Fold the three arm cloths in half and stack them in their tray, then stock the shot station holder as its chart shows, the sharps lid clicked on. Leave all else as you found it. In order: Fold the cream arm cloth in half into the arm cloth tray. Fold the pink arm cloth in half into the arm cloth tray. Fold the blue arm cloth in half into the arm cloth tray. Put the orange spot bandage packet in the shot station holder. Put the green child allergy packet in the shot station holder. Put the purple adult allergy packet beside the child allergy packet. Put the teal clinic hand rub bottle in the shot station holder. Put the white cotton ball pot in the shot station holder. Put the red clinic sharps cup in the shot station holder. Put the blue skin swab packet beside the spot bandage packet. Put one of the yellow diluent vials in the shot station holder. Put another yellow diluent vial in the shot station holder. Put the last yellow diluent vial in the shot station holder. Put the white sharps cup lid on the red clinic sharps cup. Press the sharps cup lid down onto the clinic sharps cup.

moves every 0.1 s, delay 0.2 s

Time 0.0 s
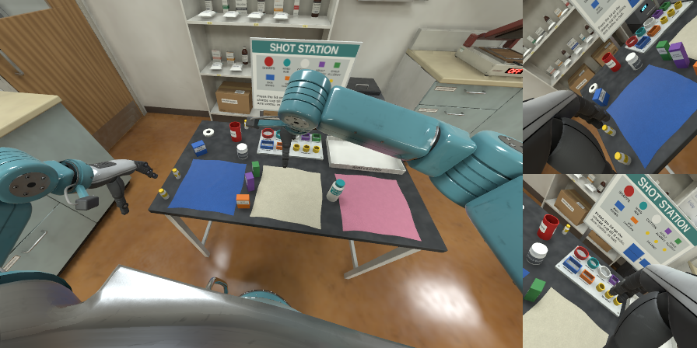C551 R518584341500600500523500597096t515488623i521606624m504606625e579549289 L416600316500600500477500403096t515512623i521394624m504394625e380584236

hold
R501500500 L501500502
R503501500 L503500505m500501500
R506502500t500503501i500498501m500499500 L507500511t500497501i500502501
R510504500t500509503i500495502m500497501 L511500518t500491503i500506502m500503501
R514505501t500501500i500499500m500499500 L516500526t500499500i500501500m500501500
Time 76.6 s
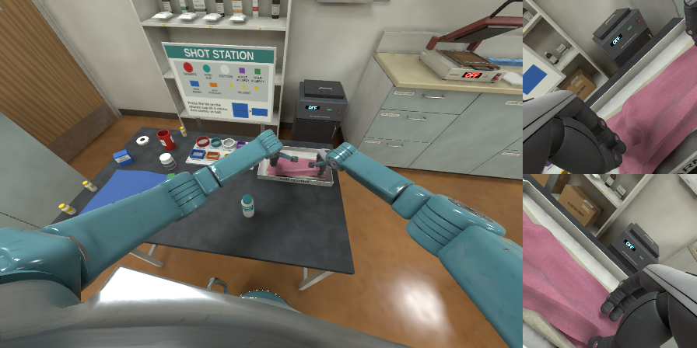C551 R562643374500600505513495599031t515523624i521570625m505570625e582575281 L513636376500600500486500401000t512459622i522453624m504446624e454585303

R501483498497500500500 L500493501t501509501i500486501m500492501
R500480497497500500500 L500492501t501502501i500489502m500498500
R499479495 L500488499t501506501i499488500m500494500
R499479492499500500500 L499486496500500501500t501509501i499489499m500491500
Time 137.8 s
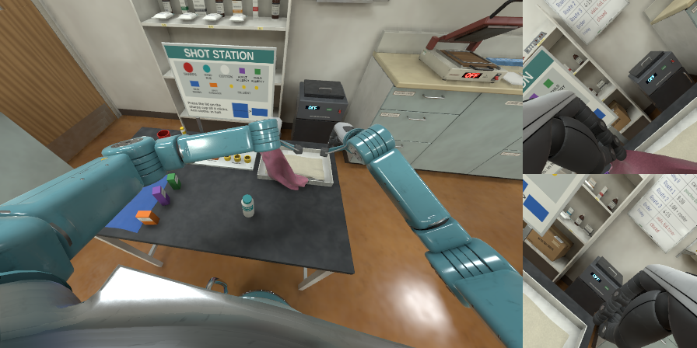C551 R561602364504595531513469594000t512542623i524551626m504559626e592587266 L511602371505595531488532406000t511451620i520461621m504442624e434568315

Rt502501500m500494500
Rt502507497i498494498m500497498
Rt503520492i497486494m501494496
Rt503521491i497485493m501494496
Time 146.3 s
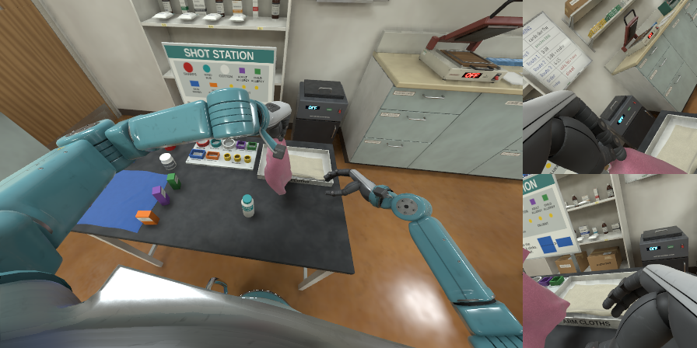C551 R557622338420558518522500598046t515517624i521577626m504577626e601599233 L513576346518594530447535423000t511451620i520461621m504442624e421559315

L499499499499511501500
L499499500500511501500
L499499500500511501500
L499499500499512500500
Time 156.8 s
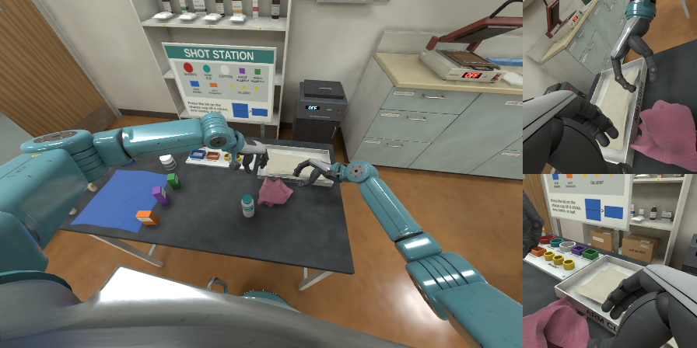C551 R535633352436577492487500599037t515520624i521572625m505573625e585594262 L495616352500600500418500443034t515478625i521429625m504428625e409561310

L505510505500516500500t500499500i500501500
L505510505500516500500
L506510505500516500500i500499500
L505511505500516500500i500501500
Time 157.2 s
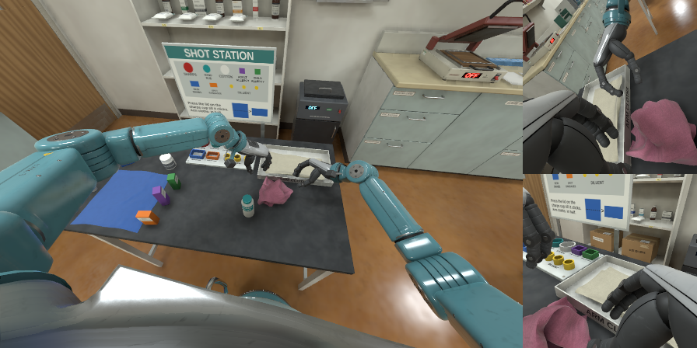C551 R535633352436577492487500599037t515520624i521572625m505573625e585594262 L497621354500600500407500463033t515477625i521429625m504429625e413561312

L505511505500516500500t500499500i500499500
L505511505500516500500i500501500m500501500
L505510505500516500500i500499500m501500500
L505510505501516500500i500502500m500501500
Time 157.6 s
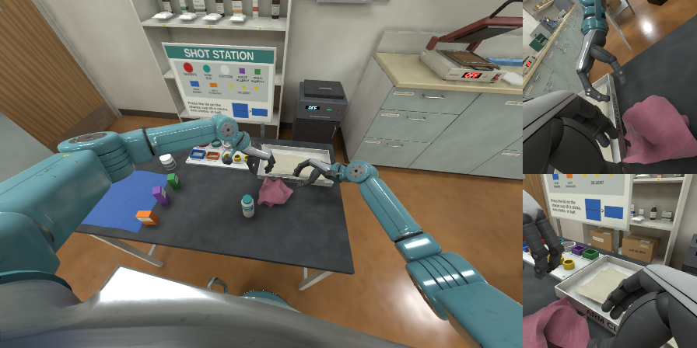C551 R535633352436577492487500599037t515520624i521572625m505573625e585594262 L499625356500600499401500485032t515477625i521429625m504429625e419564313

L505510505501516500500m500501500
L505510505500515500500
L505510504500514500500
L504508504500512501500
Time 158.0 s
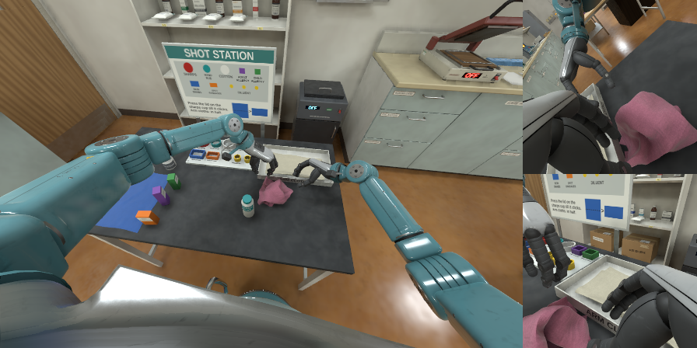C551 R535633352436577492487500599037t515520624i521572625m505573625e585594262 L501629358500600500400500509031t515476625i521430625m504430625e429567314

L503506503500510501500
L503504502501507500500
L502502501501504500500
L500501501
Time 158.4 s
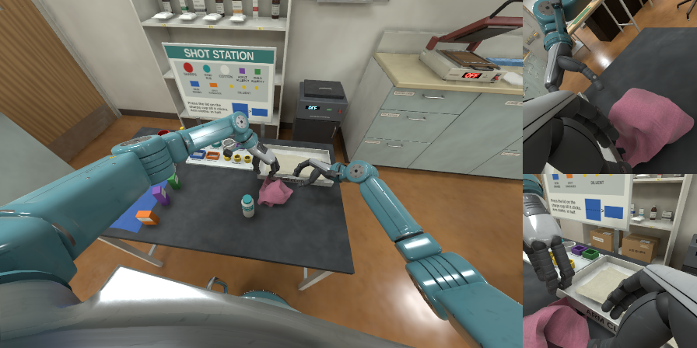C551 R535633352436577492487500599037t515520624i521572625m505573625e585594262 L503633360500600499403500525030t515476625i521431625m504431625e440568315

hold
hold
hold
L500501500
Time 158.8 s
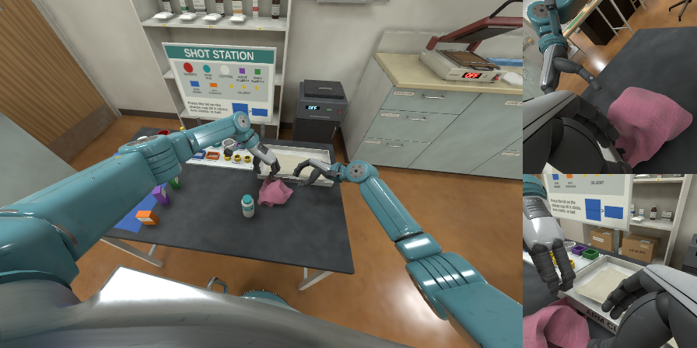C551 R535633352436577492487500599037t515520624i521572625m505573625e585594262 L503633360500600500404500530030t515476625i521431625m504431625e442568315

L500504500
L500506500
L501506500i500499500
L500506501
L500506501
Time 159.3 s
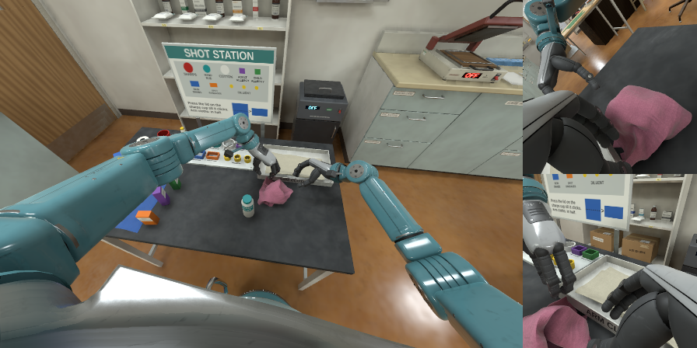C551 R535633352436577492487500599037t515520624i521572625m505573625e585594262 L504635360500600500404500530030t515476625i521431625m504431625e443568315

L500506500
L500506500
L500506500
L500506500
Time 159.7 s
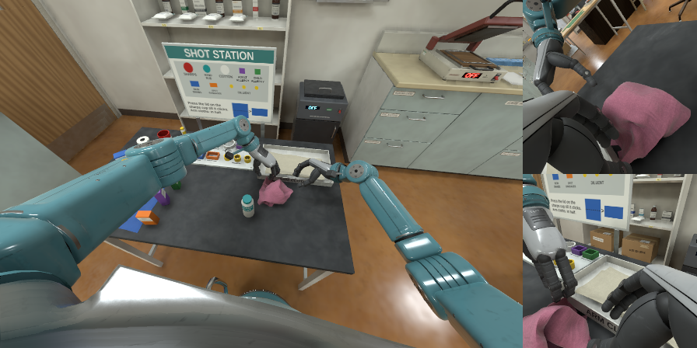C551 R535633352436577492487500599037t515520624i521572625m505573625e585594262 L504638361500600500404500530031t515476625i521430625m504431625e445569315

L500506500
L500506501
L501506501
L501506500
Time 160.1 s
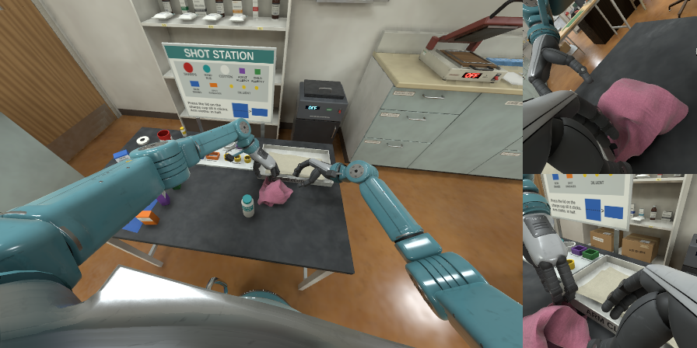C551 R535633352436577492487500599037t515520624i521572625m505573625e585594262 L503640361500600500404500529031t515476625i521430625m504431625e446570314

L500506500
L500505501
L500505501
L500506500
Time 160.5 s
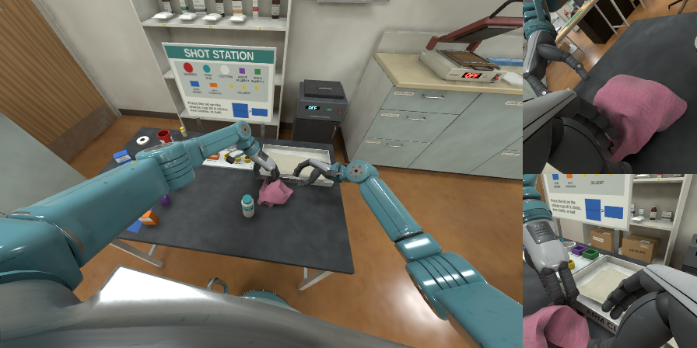C551 R535633352436577492487500599037t515520624i521572625m505573625e585594262 L504643361500600500404500529031t515476625i521430625m504431625e449571314

L500506500
L500506500
L500506500
L500506500
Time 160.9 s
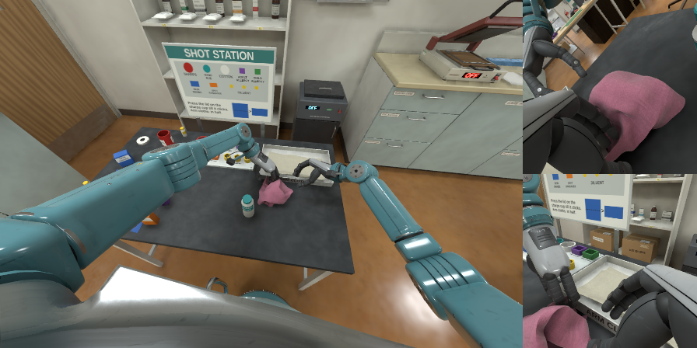C551 R535633352436577492487500599037t515520624i521572625m505573625e585594262 L504645361500600500404500530031t515476625i521430625m504431625e453571313

L500505500
hold
hold
hold
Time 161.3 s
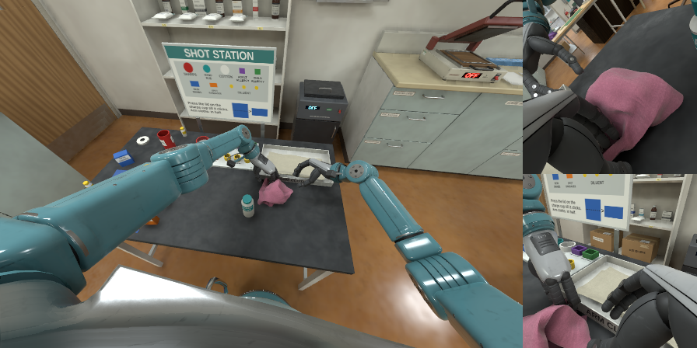C551 R535633352436577492487500599037t515520624i521572625m505573625e585594262 L504647361500600500404500530031t515476625i521430625m504431625e457571312

L500500500t500494500i500505500m500505500
hold
Lt500494500i500505500m500505500
Lt500495500i500505500m500505500
Lt500495500i500505500m500505500
